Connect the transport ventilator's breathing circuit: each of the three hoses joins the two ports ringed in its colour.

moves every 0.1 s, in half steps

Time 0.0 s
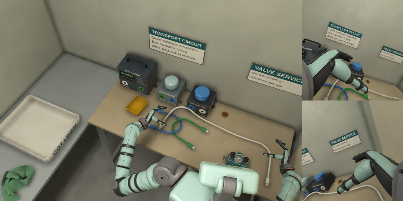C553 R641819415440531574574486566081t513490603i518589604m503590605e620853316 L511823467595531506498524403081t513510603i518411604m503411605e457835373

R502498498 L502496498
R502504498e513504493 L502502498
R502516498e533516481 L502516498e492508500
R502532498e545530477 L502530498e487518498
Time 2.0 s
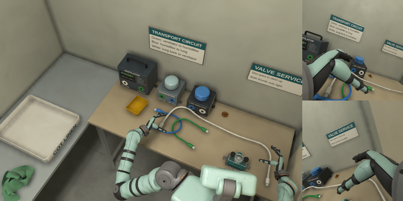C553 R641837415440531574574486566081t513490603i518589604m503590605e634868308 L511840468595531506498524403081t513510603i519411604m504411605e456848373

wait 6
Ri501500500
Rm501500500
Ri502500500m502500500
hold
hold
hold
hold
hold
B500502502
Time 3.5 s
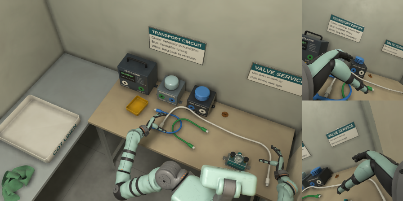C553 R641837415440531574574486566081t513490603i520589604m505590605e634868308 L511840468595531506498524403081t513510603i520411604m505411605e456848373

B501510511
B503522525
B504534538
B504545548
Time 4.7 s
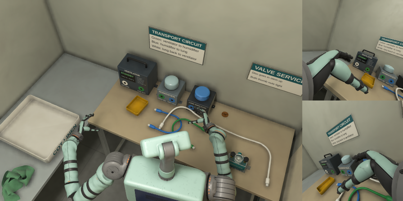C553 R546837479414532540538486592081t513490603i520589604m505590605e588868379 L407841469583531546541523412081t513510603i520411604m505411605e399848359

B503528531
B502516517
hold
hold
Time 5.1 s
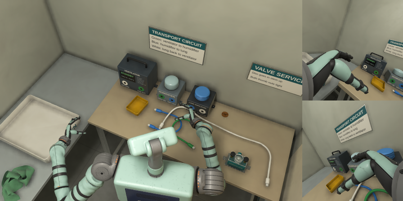C553 R531837484412531535532486594081t513490603i520589604m505590605e580868387 L393841466580531551546523414081t513510603i520411604m505411605e392848355

L505494497
hold
hold
hold
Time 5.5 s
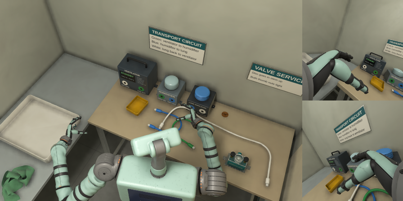C553 R533837484412531535532486594081t513490603i520589604m505590605e580868387 L394840466580531551546524414081t513510603i520411604m505411605e392848356

hold
hold
hold
hold
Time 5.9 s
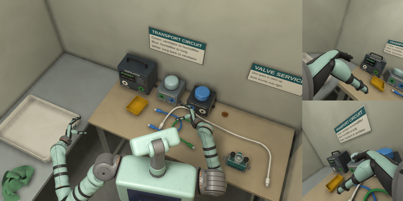C553 R533837484412531535532486594081t513490603i520589604m505590605e580868387 L394840466580531551546524414081t513510603i520411604m505411605e392848356

E494496
E473481
E443459
E418440
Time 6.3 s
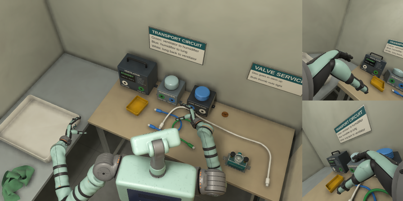C553 R533837484412531535532486594081t513490603i520589604m505590605e580868387 L394840466580531551546524414081t513510603i520411604m505411605e392848356

E410435
E426447
hold
hold
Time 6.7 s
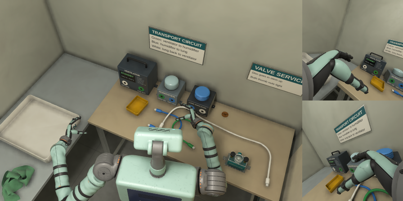C553 R533837484412531535532486594081t513490603i520589604m505590605e580868387 L394840466580531551546524414081t513510603i520411604m505411605e392848356

hold
hold
hold
hold
hold
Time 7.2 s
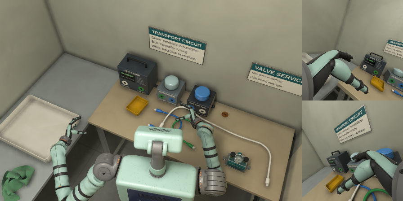C553 R533837484412531535532486594081t513490603i520589604m505590605e580868387 L394840466580531551546524414081t513510603i520411604m505411605e392848356

R529494490498502498500t500504501i500493501m500496500 Lt500496501i500507501m500504500
R560490482494502497500t500509501i500487501m500490500 Lt500491501i500513501m500510500
R581486475487504494500t500511501i500486501m500488500 Lt500489501i500514501m500512500
R593486472483508490500t500513500i500489500m500488500 L508496499t500487500i500511500m500512500
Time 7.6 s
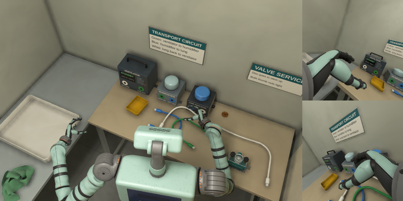C553 R547835480414537535535492593066t513499605i520576606m505580605e589865384 L394840466580531551546524414066t513501605i520424606m505421605e392848356

R597484469478510489500t500511500i500489500m500488500 L533500502504500499500t500489500i500511500m500512500
R597484469476510487500t500512500i500489500m500488500e579458484 L559506506508502497500t500488500i500511500m500512500
R597484471478510487500t500513500i500489500m500488500 L582510511515506492500t500487500i500511500m500512500
R597484471478510489500t500512500i500489500m500488500 L597512516521510491500t500488500i500511500m500512500
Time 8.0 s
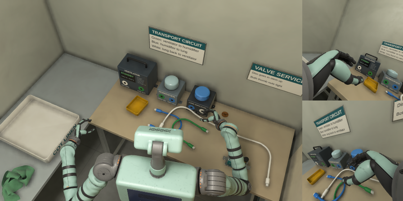C553 R568833473421551534542504591038t513513605i520563606m505565605e606856380 L408843468583523551544529415038t513487605i520437606m505435605e398854356

R597484473476510487500t500510500i500494500m500493500 L601512517521514491500t500490500i500506500m500505500
R597484473476510487500t500503500i500496500m500495500e565436475 L601512517521518491500t500497500i500504500m500505500
R595484471478508489500t500503500m500496500e553442471 L601512517521520493500t500497500m500504500
R589484472483508490500t500504499i500496499m500497499e542446470 L601514517519520493500t500496499i500504499m500503499
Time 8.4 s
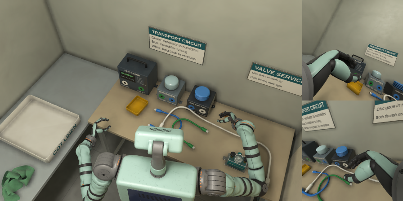C553 R590831467428563530549515586026t513519605i520557606m505558605e621843374 L432845472590510543535541416026t513481605i520442606m505442605e414866364

R576486476489506493500t501517495i499491497m500491497e529462474 L601512515513520494500t501482495i499510497m500509497e539524533
R558490482496502497500t500504499i500498499m500498499 L599512515508520499500t500496499i500502499m500502499e514512530
R531494490t500498501i500503501m500501501 L599512515501520506500t500502501i501497501m500499501e500506532
L599510517496520513500
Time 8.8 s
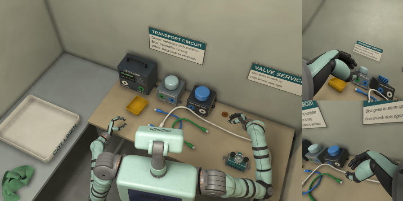C553 R601829464430565529551517584018t513525604i520555605m505555605e625837369 L455849475595510529522545413018t513475604i520445605m505444605e420870371

L597510517492520517500
L597510517490520519500i500499500
Rt500499500 L599510517489520522500t500501500
L599508517489520522500t500501500e492500574
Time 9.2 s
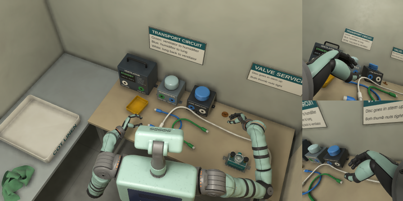C553 R601829464430566529551517584022t513522605i520557606m505557605e625837369 L478852479596525512501540409022t513478605i520443605m505443605e416870383

L599508517489520522500e510502579
L599510517491520523500e521500582
L599510517491520523500e531496585
L599508519491520523500e540492588
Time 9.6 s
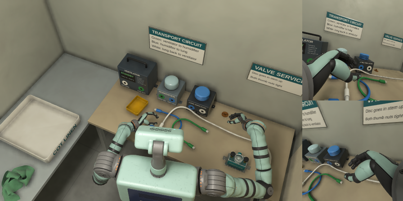C553 R601829464430566529551517584023t513522604i520557606m505557605e625837369 L501855482591541495480533408023t513478605i520443605m505443605e421870400

L599508519491520523500e548488588
L599510519493520523500e554482588
L599510519493520525500e558474587
L601508519493520525500e564466586
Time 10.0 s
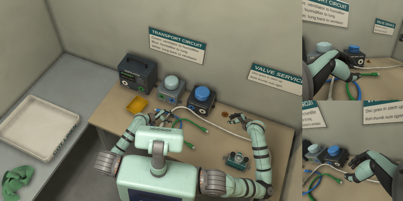C553 R601829464430566529551517584023t513522604i520557606m505557605e625837369 L522857485582554480462524411023t513478605i520443605m505443605e434866420

L601510519495520525500e566458586
L601512519495520523500e556442591
L597520517495518523500e548426592
L591532518497514521500e553420582
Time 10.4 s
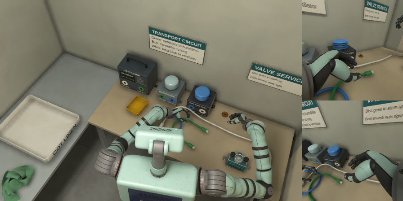C553 R601829464430566529551517584023t513522604i520557606m505557605e625837369 L548863489565567464443511419023t513478605i520443605m505443605e447854439

L583546517498508514500e562432558
L569556517499504510500e574454527
L552556513e571476503
L535546507
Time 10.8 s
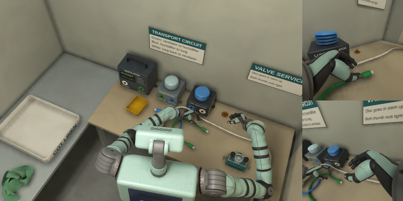C553 R601829464430566529551517584023t513522604i520557606m505557605e625837369 L563875491559571461439507421023t513478605i520443605m505443605e462843446

L515526506
L499508504
hold
hold
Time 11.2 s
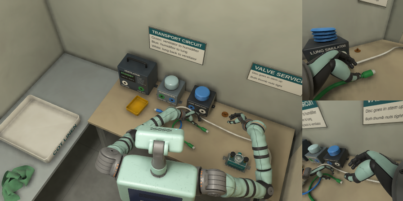C553 R601829464430566529551517584023t513522604i520557606m505557605e625837369 L564877492559571461440507420023t513478605i520443605m505443605e466843445

L498496498
hold
R497496496
R496494497
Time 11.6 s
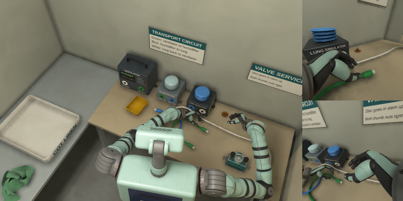C553 R601829464430565529551517584023t513522604i520557606m505557605e625837369 L564877492559571461440507420023t513478605i520443605m505443605e466843445

hold
hold
hold
L503512496500502500500
L511530494
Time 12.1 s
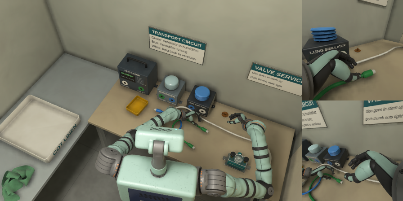C553 R601829464430566529551517584023t513522604i520557606m505557605e625837369 L564879492559571461439507421023t513478605i520443605m505443605e467843445

L515536492500502500500
L515534492500504500500e538482495
L511530491e532480500
L507522493e528484496
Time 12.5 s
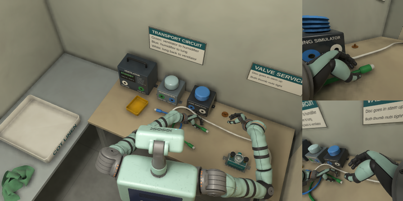C553 R601829464430565529551517584023t513522604i520557606m505557605e625837369 L568886491558570460438507422023t513478605i520443605m505443605e474840444

L501510496e518490496
Le510496497
Lt500495500i500505500m500503501
hold
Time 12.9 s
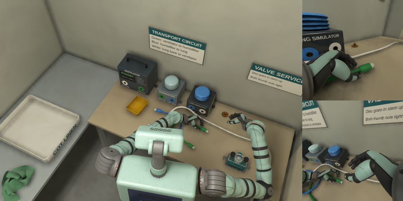C553 R600829464430566529551517584023t513522604i520557606m505557605e625837369 L569888490559570460438508422022t513478605i520444605m506443604e476839443

Lt500495500i500505500
Lt500495500i500505500m499504501
Lt500495500i500505500m499504501
Lt500495500i500505500m499505500
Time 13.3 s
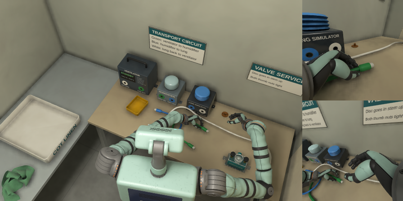C553 R601829464430566529551517584023t513522604i520557606m505557605e625837369 L569888491559570460438508422011t513472605i520450606m506446605e476839443

Lt500495500i500506500m499506500
Lt500494500i500507500
Lt500492499i499508499m499506500
R498496498 Lt499493499m499506500
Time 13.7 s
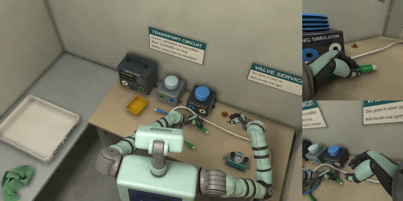C553 R601829464430566529551517584023t513522604i520557606m505557605e625837369 L569888491559570460438508422009t514472606i521454607m506448606e476839443

Lt499495498i499503498m499507499
Lm499507499
Lm499508499
hold
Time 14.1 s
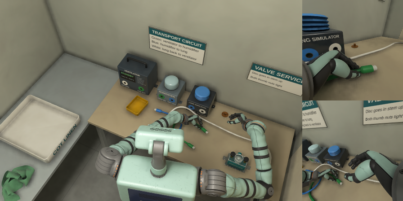C553 R601829464430566529551517584023t513522604i520557606m505557605e625837369 L569888491559570460438508422009t513474606i520457606m506450606e476839443

Lm500508499
Lm500508498
Lm499508498
Lm499509498
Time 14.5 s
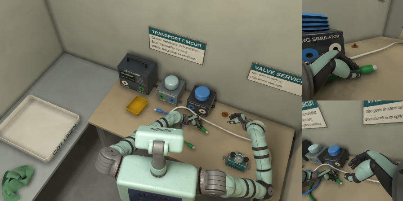C553 R601829464430566529551517584023t513522604i520557606m505557605e625837369 L569888491559570460438508422007t513475606i520457606m507453607e476839443

Lt500489498i499505499m498505498
Lt501483495i498507497m498507496
Lt501478493i497509496m498509495
Lt502478493i497510496m498511495
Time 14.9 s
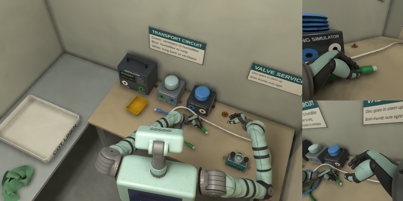C553 R601829463430566529551517584023t513522604i520557606m505557605e625837369 L569888490559570460438508422006t513474606i521457606m506453606e476839443

hold
Le499496504
Lm499511495
hold
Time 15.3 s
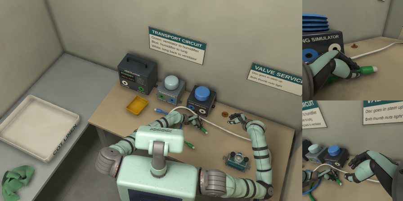C553 R601829463430565529551517584023t513522604i520557606m505557605e625837369 L569888490559570460438508422005t512474606i521459605m505453606e476838444

hold
hold
Le499496504
hold
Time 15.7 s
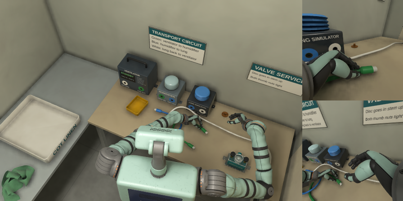C553 R601829464430565529551517584023t513522604i520557606m505557605e625837369 L569888490559570460438508422005t512474606i521459605m506453606e476838445

hold
hold
L498496498500500500500
hold
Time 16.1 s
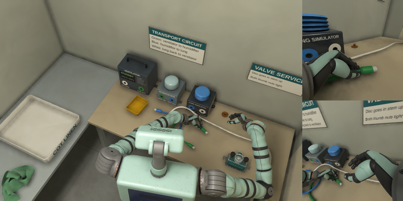C553 R601829464430565529551517584023t513522604i520557606m505557605e625837369 L569888490559570460438508422005t512474606i521459605m505454606e475837445

L498498498
hold
hold
L497496496
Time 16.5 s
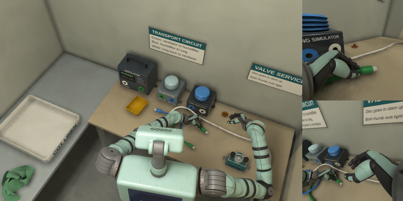C553 R601829464430566529551517584023t513522604i520557606m505557605e625837369 L569888491559570460438508422005t512474606i521459605m505454606e475837445

hold
hold
hold
Lt502479493i496508497
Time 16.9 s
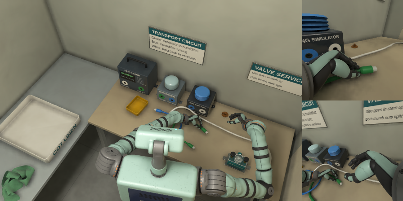C553 R601829464430566529551517584023t513522604i520557606m505557605e625837369 L569888491559570460438508422005t512474606i521459605m505454606e475837445

L496500497t502484495i498503499m500506497
L493506495500500502500t501495497i500492501m500497498
L493506495t501503499i501487501m500490499
Lt501505499i500484501m500490499
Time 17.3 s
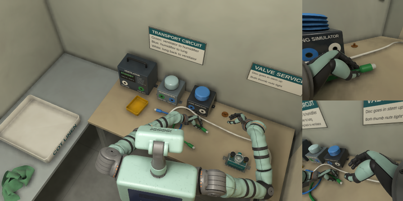C553 R600829463430566529551517584023t513522604i520557606m505557605e625837369 L569888490558571460438507422010t513473605i520453606m506449605e475838445

Lt500506499i500485498m500490500
Lt500504500i499489498m499491501
Li499497499
Lm499492502
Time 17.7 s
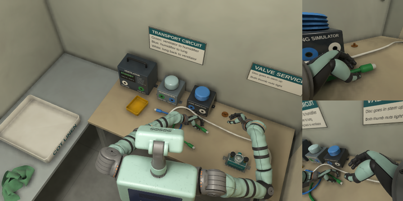C553 R601829464430566529551517584023t513522604i520557606m505557605e625837369 L569888490558571460438507422024t513479605i520441605m505444603e475838445

Li500502501
Lm499493503e501496504
hold
hold
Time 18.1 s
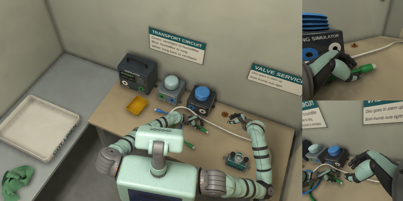C553 R600829464430566529551517584023t513522604i520557606m505557605e625837369 L569888490558571460438508422024t513479605i520443606m505442604e475837446

L497500496503498508500m500495504
L499500496510498513500
L499500496512500515500
L499500496512500517500t500497500i500503500m500498502
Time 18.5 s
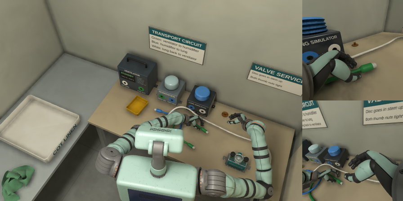C553 R600829464430566529551517584023t513522604i520557606m505557605e625837369 L569888490553577465438508422024t513479605i520443606m506442605e473835448

Lt500494500i500506500m500505501
L497500496i500506500m500506500
L497500496500500502500t500494500i500507500m499506500
Lt500495500i500507500m499507499
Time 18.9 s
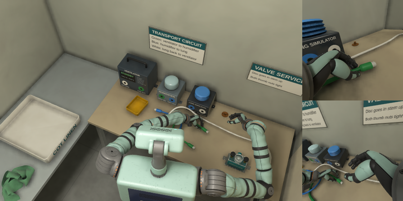C553 R601829464430565529551517584023t513522604i520557606m505557605e625837369 L569888490550581468438508422014t513473605i520449606m506445606e472833450

Lt500495500i500507500m499507499
L495502495t500494499i500507499m499507499
Lt500492499i500508498m499506499
Lt499496499i499504499m500506500
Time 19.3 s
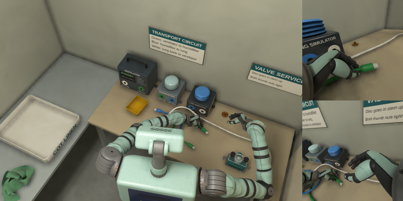C553 R601829464430566529551517584023t513522604i520557606m505557605e625837369 L569888490550581468438508422009t514473606i522453606m506449606e472833450

Lm500506500
hold
Li499503499m499508499
Lm499508499
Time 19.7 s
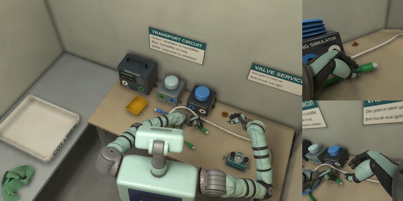C553 R601829464430566529551517584023t513522604i520557606m505557605e625837369 L569888490550581468438508422009t513474606i520454606m506451607e472833450

Lm499508499
Lm499508499
Lt500491498i499505499m499504498
Lt501485496i498507498m499507497
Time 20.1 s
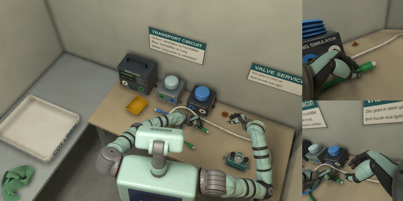C553 R601829464430566529551517584023t513522604i520557606m505557605e625837369 L569888490550581468438508422008t513475606i520454606m506454607e472833450

Lt501480494i498509497m498509495
Lt501478493i498509496m498510495
hold
hold
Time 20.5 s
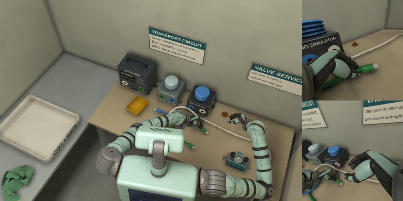C553 R601829464430565529551517584023t513522604i520557606m505557605e625837369 L569888490550581468438508422006t513473606i521456606m505454606e472833450

hold
hold
hold
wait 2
L491480495
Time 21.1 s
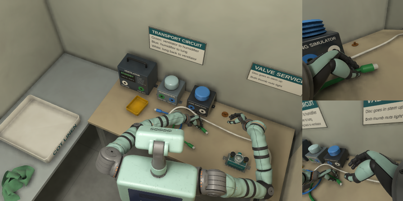C553 R601829464430565529551517584023t513522604i520557606m505557605e625837369 L569888490550581468438508422006t513473606i521456606m505453606e472833450

L487454494e466466533
L483424490t502482494i497508497m500509496e455450542
L478404487t502481494m500510496
L478394487498500500500t502480493
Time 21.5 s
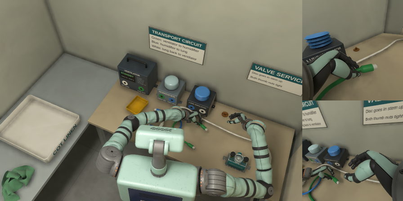C553 R601829464430565529551517584023t513522604i520557606m505557605e625837369 L566873489550581468438507422006t513473606i521455606m506454606e462824458

L478392487498498500500m499510495
L476390489496496497500
L474392489493492495500
L473392491491490495500
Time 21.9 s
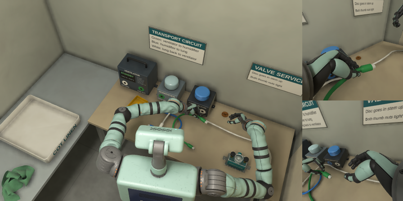C553 R601829464430565529551517584023t513522604i520557606m505557605e625837369 L562853487552580468441506420006t513473606i521455606m507454606e452812464

L469394494491488495500e463440513
L463396495491486495500
L459398495491488495500
L457398498491488495500
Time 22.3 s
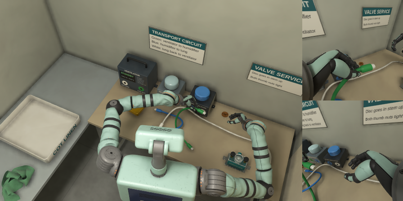C553 R601829464430565529551517584023t513522604i520557606m505557605e625837369 L554827486558575469450503413006t513473606i521455606m507454606e443799466

L458398500491486495500
L458398500491486493500
L458400500491488493500
L456400500491488495500
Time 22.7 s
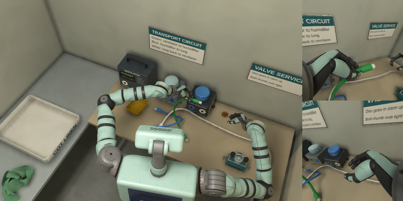C553 R601829464430565529551517584023t513522604i520557606m505557605e625837369 L546808487564571471459500409006t513473606i521455606m507454606e434787465

L454402500489486495500
L443408499491486495500
L429418497491488495500
L413440497491488495500
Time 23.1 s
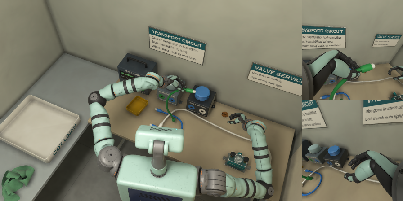C553 R601829464430565529551517584023t513522604i520557606m505557605e625837369 L533785487571566473470494405006t513473606i521455606m507454606e424776461

L401460499491486495500
L393476498491486495500
L391486496491488495500
L391490498491488495500
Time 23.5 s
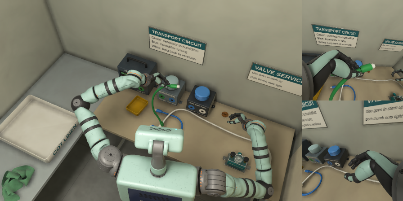C553 R600829464430565529551517584023t513522604i520557606m505557605e625837369 L510779487576561477480489403006t513473606i521455606m507454606e405774452

L391490498491488495500
L393490498492490497500
L397492497494492497500
L413492497
